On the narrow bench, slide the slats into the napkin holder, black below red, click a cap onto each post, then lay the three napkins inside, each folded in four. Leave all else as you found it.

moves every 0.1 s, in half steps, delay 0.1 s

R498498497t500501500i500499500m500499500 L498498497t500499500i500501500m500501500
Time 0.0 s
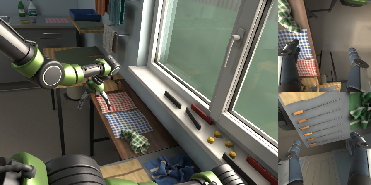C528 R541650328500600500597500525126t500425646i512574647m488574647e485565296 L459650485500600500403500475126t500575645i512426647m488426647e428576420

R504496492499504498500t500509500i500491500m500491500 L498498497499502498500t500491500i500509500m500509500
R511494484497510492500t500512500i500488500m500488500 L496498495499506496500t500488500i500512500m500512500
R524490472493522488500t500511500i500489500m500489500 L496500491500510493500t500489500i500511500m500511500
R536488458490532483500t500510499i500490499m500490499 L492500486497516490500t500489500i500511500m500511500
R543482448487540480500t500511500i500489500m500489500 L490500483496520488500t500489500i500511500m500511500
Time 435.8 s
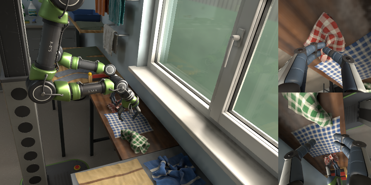C528 R503672500497599517402500482047t500467646i512532647m488531647e413606445 L483693565500600500592500462000t500503641i512493644m488493644e386611558

L499522496
L500518497
hold
hold
hold
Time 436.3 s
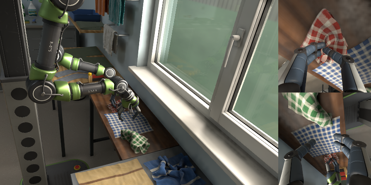C528 R503672500497599517402500482047t500467646i512532647m488531647e413606445 L483697565500600500593500463000t500503641i512493644m488493644e387611558

hold
L499500498498500501500t500484490i500515493m500514493
L499502498t500500499i500501499m500501499
Lt500520504i500484502m500484502
Lt500527505i500478503m500479503
Lt500528504i500478503m500478503
Lt500516502
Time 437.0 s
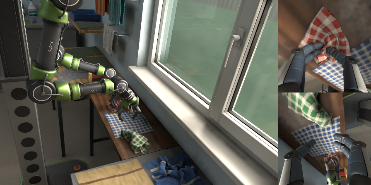C528 R503672500497599517402500482047t500467646i512532647m488531647e413606445 L483698565500600500593500463017t500517644i512483645m488483645e388611558

Lt500510501i500490501m500489501
Lt500506500
Li500494501
Lt500502500i500497500m500497500
Lt500492499i500504500m500504500
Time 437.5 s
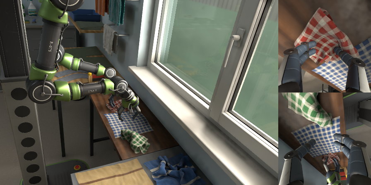C528 R503672500497599517402500482047t500467646i512532647m488531647e413606445 L484697565500600500593500463048t500534645i512470646m488469646e388611558

Lt500484497i500511498m500511498
Lt500477493i500517496m500517496
Lt500483495m500515497
Lt500493499i500508499m500508499
Lt500501502i500502501m500502501
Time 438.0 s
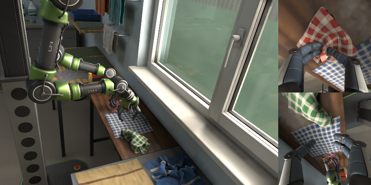C528 R503672500497599517402500482047t500467646i512532647m488531647e413607445 L483698565500600500593500463011t500512640i512485643m488484643e388611558

Lt500504503i500499502m500499502
Lt500504503
Li500498501m500498501
Lt500502501i500498501m500498501
Lt500502501
Li500498501m500498501
Lt500502501m500498501
hold
L497496500t500502501m500498501
L497488500500502500500
L497476500500506500500
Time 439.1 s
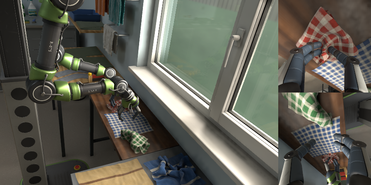C528 R503672500497599517402500482047t500467646i512532647m488531647e413606445 L483698565500600500593500463017t500518645i512484645m488484645e387611558

L497460502502512499500i500499501
L495452506502520499500t500507500i500491501m500492501
L496448511502528499500t500511501i500488501m500489501
L494452515500536500500t500509500i500490500
L493462518500542500500m500494500
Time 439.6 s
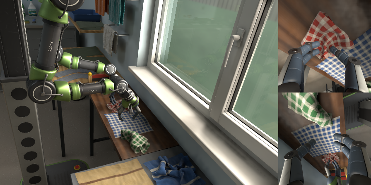C528 R503672500497599517402500482047t500467646i512532647m488531647e413606445 L483691565500600500589500455031t500525646i512477647m488477647e385611558

L492468519500544500500
L491474522500546500500t500501500
L490476520500544500500
L492478519500542500500
L493480518500538500500
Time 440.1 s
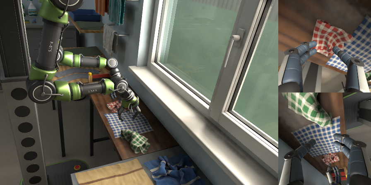C528 R503672500497599517402500482047t500467646i512532647m488531647e413606445 L481684569500600500573500431042t500530645i512471646m488471647e387611558

L495484514500530500500
L494488509501522502500
hold
L498496501
hold
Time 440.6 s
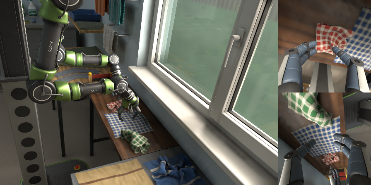C528 R503672500497599517402500482047t500467646i512532647m488531647e413606445 L481682572500600501558500418042t500530646i512471646m488471647e390611559

hold
L495504504500502500500t500495500i500505500m500505500
L492510509
L486520515497504500500t500498500i500501500m500501500
L482526519497506500500t500493498i500505499m500505499
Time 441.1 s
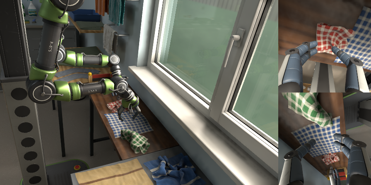C528 R503672500497599517402500482047t500467646i512532647m488531647e413606445 L480682572500600501556501417035t500527646i512474646m488474647e390611559

L482534519t500499500i500501500m500501500
L482538516500506500500t500494499i500504499m500505499
L485542514t500502501i500500501m500500501
L490542510500504500500
L492542506
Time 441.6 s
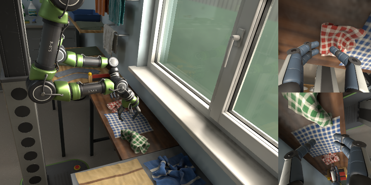C528 R503672500497599517402500482047t500467646i512532647m488531647e413606445 L477689576500600499553500416027t500522645i512478646m488478646e391611559

L494538502500502500500
L496532498
L499524498
L499516498
hold
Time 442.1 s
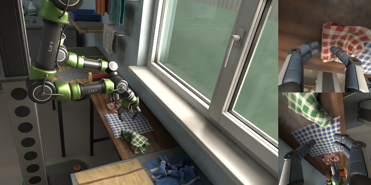C528 R503672500497599517402500482047t500467646i512532647m488531647e413606445 L476696576500600499552500415031t500525646i512477647m488476647e393611560

hold
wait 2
L499502498
L499504498
hold
Lm500500499
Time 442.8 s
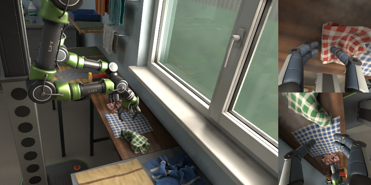C528 R503672500497599517402500482047t500467646i512532647m488531647e413606445 L476697576500600499552500415031t500524645i512477647m488476647e393611560

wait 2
Lt500496500i500506499m500505500
L500502497m500504500
Lt500496500m500504500
L501502494t500496500i500505500m500505500
L501502494t500496500
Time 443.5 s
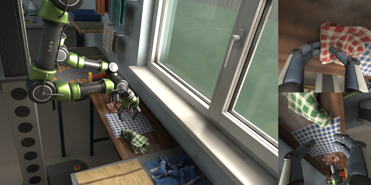C528 R503672500497599517402500482047t500467646i512532647m488531647e413606445 L477698576500600499552499415022t500520645i512482646m488481646e393611560

L501502494t500496500i500504500m500504500
L501502494t500496500i500505500m500505500
L501504494t500496500i500505500m500505500
L500504493t500496500i500505500m500505500
L500504493t500496500i500506500m500505500
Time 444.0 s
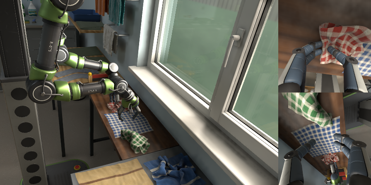C528 R503672500497599517402500482047t500467646i512532647m488531647e413606445 L478698575500600499552499415012t500515645i512487647m488487647e394611560

L500502493t500496500i500506500m500505500
L500504493t500496501i500506500m500505500
L501504492t500496500i500507499m500506500
L501504492t500495500i500508499m500506500
Lt500494499i500504498m500507499
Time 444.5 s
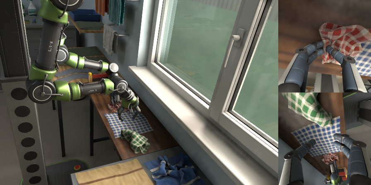C528 R503672500497599517402500482047t500467646i512532647m488531647e413606445 L478697574500600500552499415004t500512646i512490648m488492647e394611560

L499504496t500499499m500507499
L498504497t500487494i500514494m500512495
Lt500476487i500524489m500520489
Lt500468479i500529484m500526483
Lm500526484
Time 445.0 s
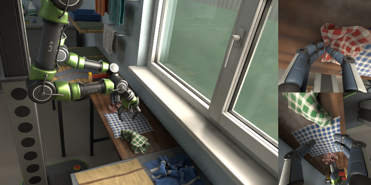C528 R503672500497599517402500482047t500467646i512532647m488531647e413607445 L479697573500600500552500415000t500510645i512492647m488495647e394611560

Lt500469480
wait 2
L496492498495500496500
L496480501488498494500
L494460505480494487500
L494444509472490483500
L494432515469486478500
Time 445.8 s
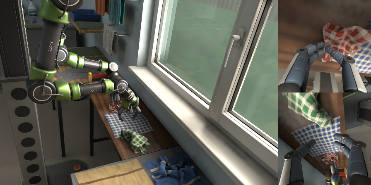C528 R503672500497599517402500482047t500467646i512532647m488531647e413607445 L478695573503600495553494416000t500509645i512492647m488495647e393611560

L492426519469484478500
L489420526470478477500
L490416530473476478500
L489416536477472480500
L488414541481468482500
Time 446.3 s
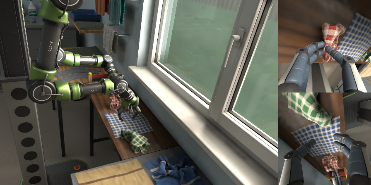C528 R503672500497599517402500482047t500467646i512532647m488531647e413606445 L477681577519595476560469426000t500509645i512492647m488495647e387611557

L486418545482466483500
L486420548485462484500
L484428552488462487500
L484436555490460487500t500470481
L483444558493460488500
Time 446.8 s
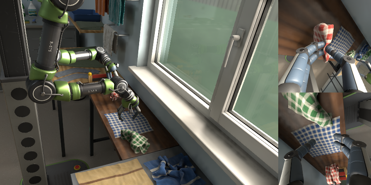C528 R503672500497599517402500482047t500467646i512532647m488531647e413606445 L476665586537589472570454446000t500509645i512492647m488495647e382610551

L483452560494458489500
L483462563496458491500
L482468566497458492500
L482476569498458494500
L480482570499456496500
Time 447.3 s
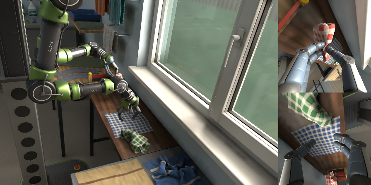C528 R503672500497599517402500482047t500467646i512532647m488531647e413606445 L473655598550585480579447469000t500509645i512492647m488495647e381609545

L481486572500456497500
L481488572500456497500
L480492570500456497500
L480496570500456497500
L480500570500456497500
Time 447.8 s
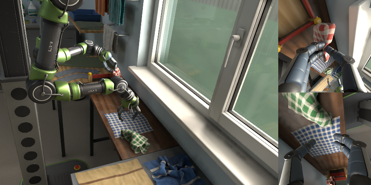C528 R503672500497599517402500482047t500467646i512532647m488531647e413606445 L469652613555583495583444494000t500509645i512492647m488496647e381609542

L479504571502456499500
L477510570502458499500
L477516570502458499500
L479520566502460499500
L480522560502462499500
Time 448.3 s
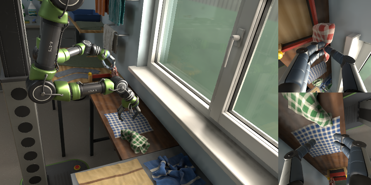C528 R503672500497599517402500482047t500467646i512532647m488531647e413606445 L465654627555582511581443517000t500509644i512493647m488496647e382609541

L482522549502468499500
L485520536502476499500
L490512523500484500500
L494506512
L498500504501496502500
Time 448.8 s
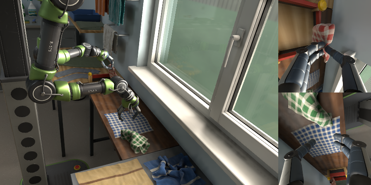C528 R503672500497599517402500482047t500467646i512532647m488531647e413606445 L462658637553582523575443533000t500509644i512493647m488496647e382609541

hold
hold
hold
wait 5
L499508498
L498516497
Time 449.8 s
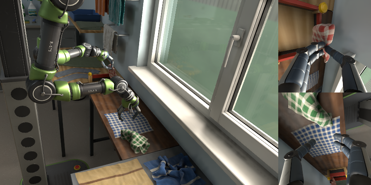C528 R503672500497599517402500482047t500467646i512532647m488531647e413606445 L462658637552582524575443534000t500509644i512493647m488496647e382609542

L495530496499500498500
L492538496
L489546496
L486546495
L482546493
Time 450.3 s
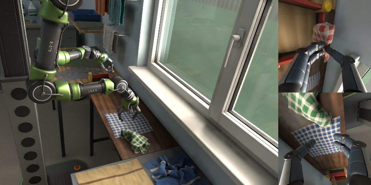C528 R503672500497599517402500482047t500467646i512532647m488531647e413606445 L461664637552582524575443534000t500509644i512493647m488496647e382609542

L480546490
L477546490
L476544488
L472542486500500503500
L471540484
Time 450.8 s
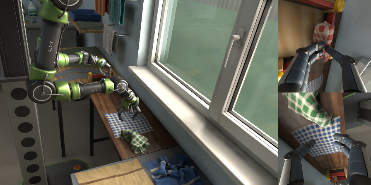C528 R503672500497599517402500482047t500467646i512532647m488531647e413606445 L458673635552582524574443534000t500509644i512493647m488496647e383609541

L469540486
L469540486
L469538486498500501500
L469538486
L469538486
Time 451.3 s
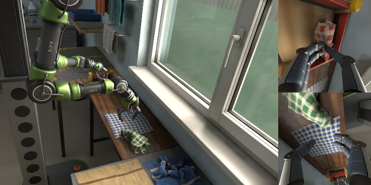C528 R503672500497599517402500482047t500467646i512532647m488531647e413606445 L452681632551583523575444535000t500509644i512493647m488496647e384609540

L469538486
L470536487500500503500
L473532488
L477528490
L481520492
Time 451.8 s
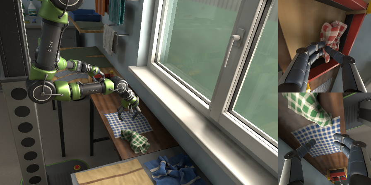C528 R503672500497599517402500482047t500467646i512532647m488531647e413606445 L446688630550583523576445535000t500509644i512493647m488496647e385608539

hold
L493506498
hold
hold
hold
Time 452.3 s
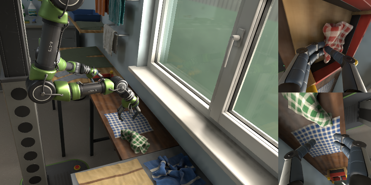C528 R503672500497599517402500482047t500467646i512532647m488531647e413606445 L444691629550584523576445535000t500509644i512493647m488496647e386609539

hold
L497498500
L494498499498500501500
L490498500500500503500
L487498500498500504500
L488498501
L490498500
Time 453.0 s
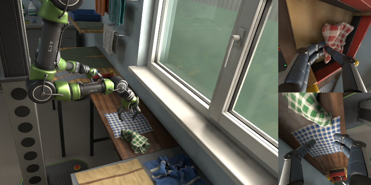C528 R503672500497599517402500482047t500467646i512532647m488531647e413606445 L443691629549584522577446535000t500509644i512492647m488496647e386608538

hold
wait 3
Lt500474484i500524487m500521487
Lt500488493i500511494m500508494
Lt500505500i500495498m500491499
Lt500511501i500489499m500486500
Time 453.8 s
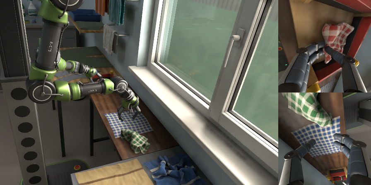C528 R503672500497599517402500482047t500467646i512532647m488531647e413606445 L442691629548585522577447536000t500509644i512492647m488495646e387608538

Lt500513502i500487500m500485501
Li500491501m500490501
Lt500503501m500497501
hold
Lt500499500i500501500m500501500
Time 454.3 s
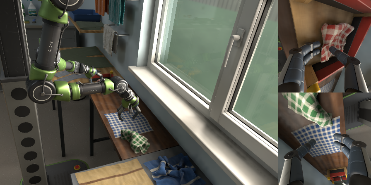C528 R503672500497599517402500482047t500467646i512532647m488531647e413606445 L442691629548585522577447536024t500521646i512481646m488480647e387608538

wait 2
L494494495
L488488491501500502500
L481476484500502503500
L478464481499502506500i500499500
L483454480498502507500
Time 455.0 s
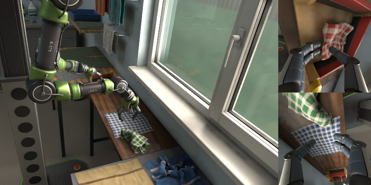C528 R503672500497599517402500482047t500467646i512532647m488531647e413606445 L440689628548585522578448535022t500520646i512481646m488481647e387608536

L491448484497504510500
L498446487496504511500
L502458493496504508500
L502474496496502505500
hold
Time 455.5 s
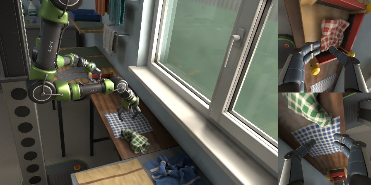C528 R503672500497599517402500482047t500467646i512532647m488531647e413606445 L438680625543588519581453535022t500520646i512481646m488481647e385606530

hold
hold
hold
R506504505494494499500t500505500i500495500m500495500 L518494504497508510500
R513510510492490499500 L537488510493518520500
R518516517489486498500t500505500i500495500m500495500 L550480513490528527500
